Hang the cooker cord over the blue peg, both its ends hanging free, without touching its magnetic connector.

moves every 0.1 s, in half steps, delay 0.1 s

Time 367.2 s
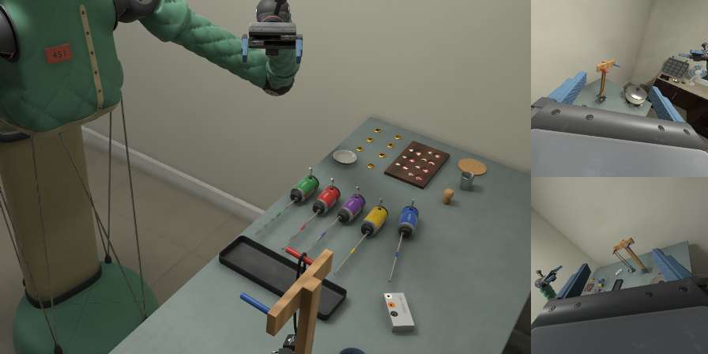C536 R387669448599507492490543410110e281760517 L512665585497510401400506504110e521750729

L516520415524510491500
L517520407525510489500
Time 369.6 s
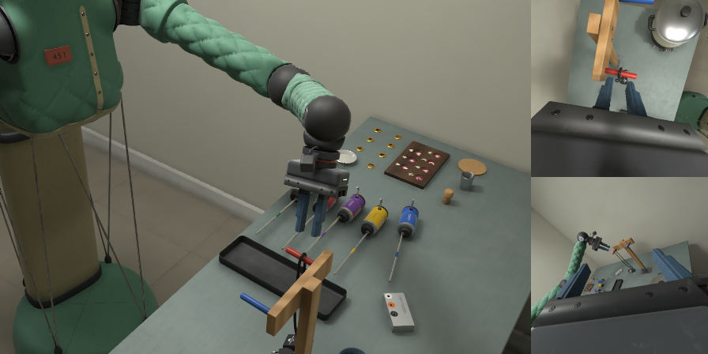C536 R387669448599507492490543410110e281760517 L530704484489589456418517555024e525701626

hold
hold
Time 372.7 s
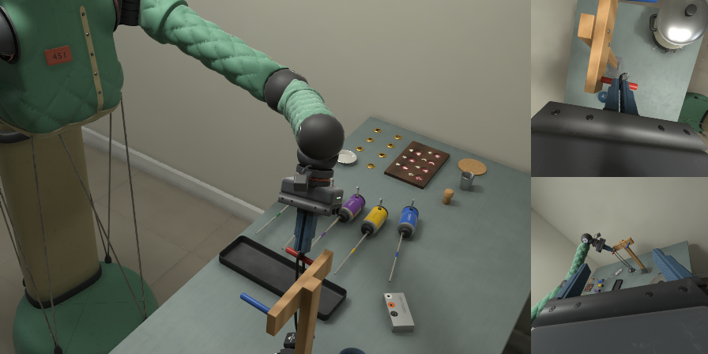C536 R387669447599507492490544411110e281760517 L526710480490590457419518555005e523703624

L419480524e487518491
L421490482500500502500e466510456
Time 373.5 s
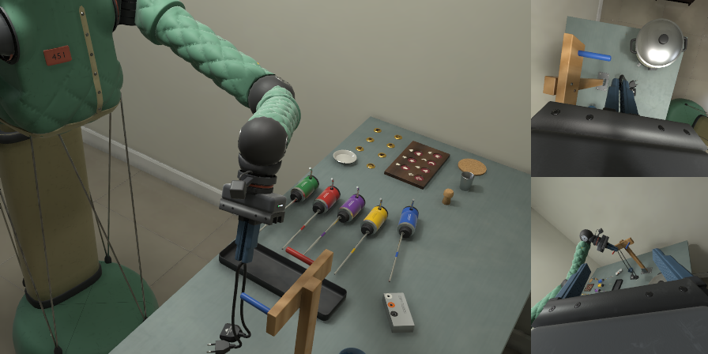C536 R387669447599507492490544411110e281760517 L499706464488589456419517556005e512700609

L493496472498500500500
R502496504 L499498488
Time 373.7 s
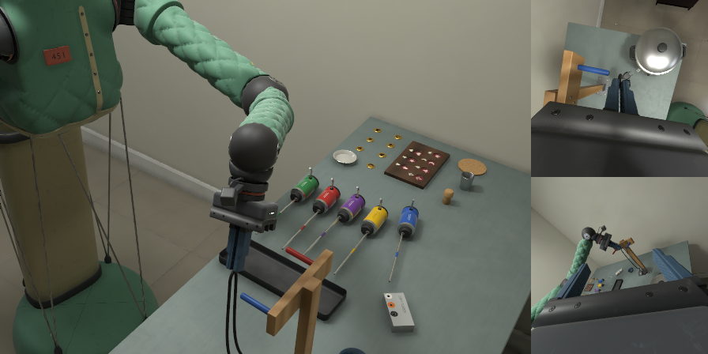C536 R387669448599507492490543410110e281760517 L496706459489589455418517555005e508698604

hold
L500496502
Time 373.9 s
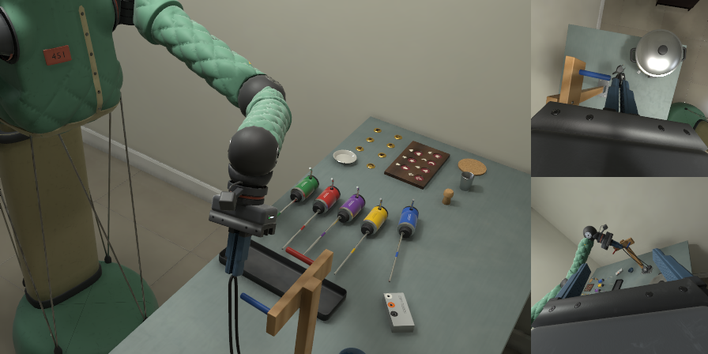C536 R387669448599507492490543410110e281759517 L496706457488589455418517555005e507697603

R498496504
hold
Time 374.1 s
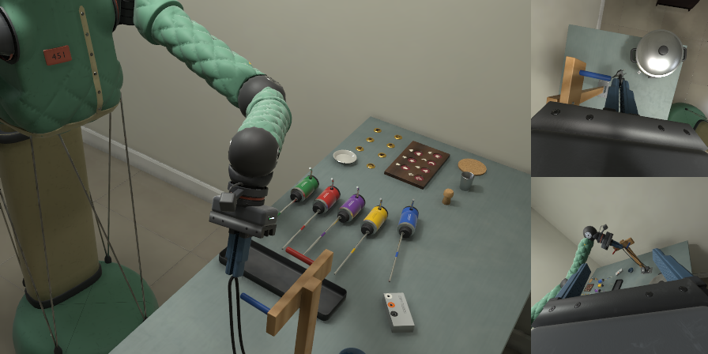C536 R387669447599507492490543410110e281759517 L496706456488589455418517555005e507697603

R498496504 L498496504
L498496504
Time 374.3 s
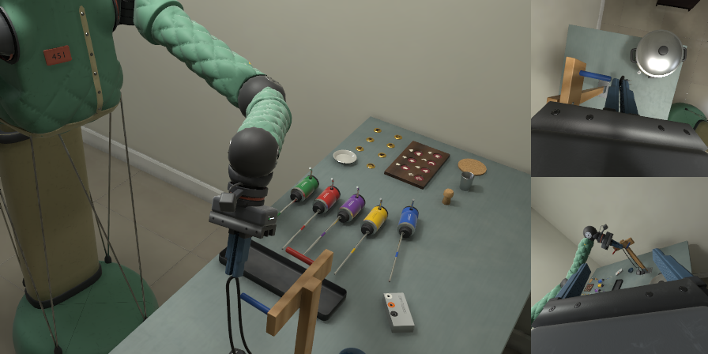C536 R387669447599507492490543410110e281760517 L496706456488589455418517555005e507697602

L498496504
hold
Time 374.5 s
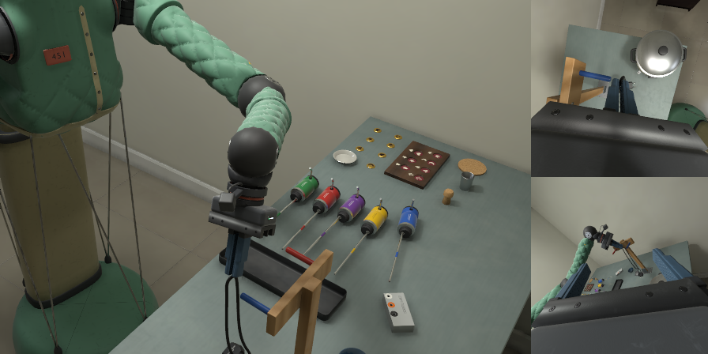C536 R387669447599507492490543410110e281760517 L496706456489589455418517555005e507697602

hold
hold
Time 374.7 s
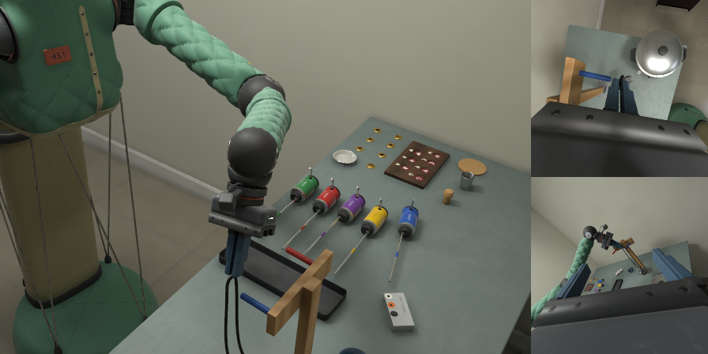C536 R387669447599507492490543410110e281760517 L496706456489589455418517555005e507697602

hold
hold
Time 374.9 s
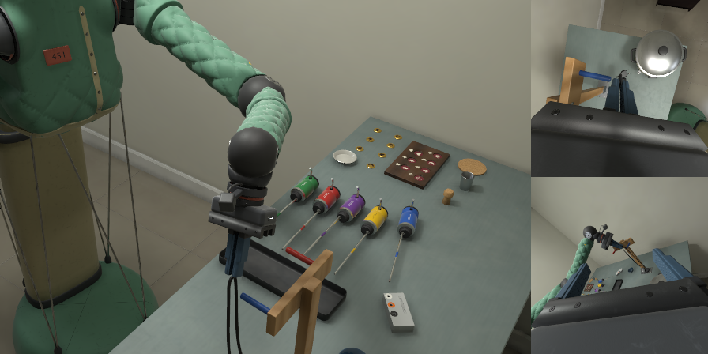C536 R387669447599507492490543410110e281760517 L496706456489589455418517555005e507697602

hold
hold
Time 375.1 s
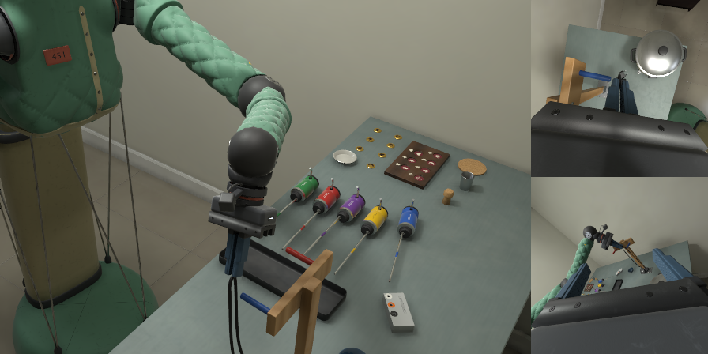C536 R387669447599507492490543410110e281760517 L496706456489589455418517555005e507697602

hold
hold
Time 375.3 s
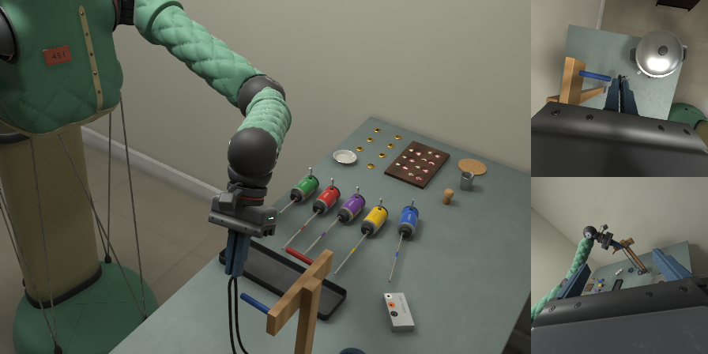C536 R387669447599507492490543410110e281760517 L496706456489589455418517555005e507697602

hold
hold
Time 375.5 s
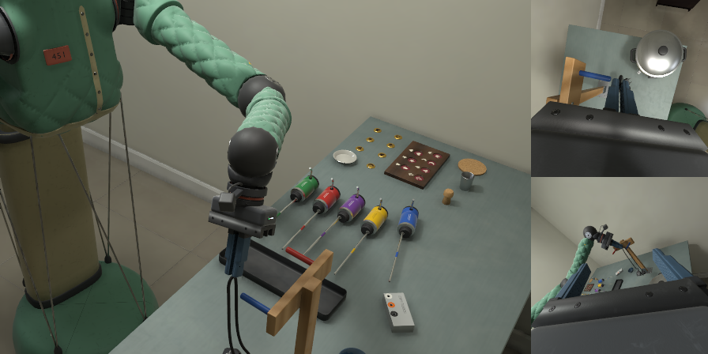C536 R387669447599507492490543410110e281760517 L496706456489589455418517555005e507697602

hold
hold
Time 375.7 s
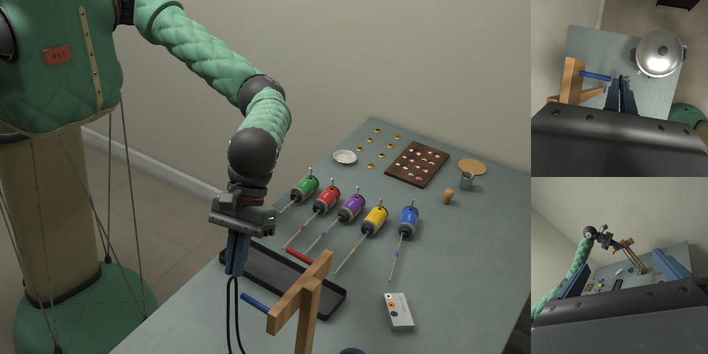C536 R387669447599507492490543410110e281760517 L496706456489589455418517555005e507697602

hold
hold
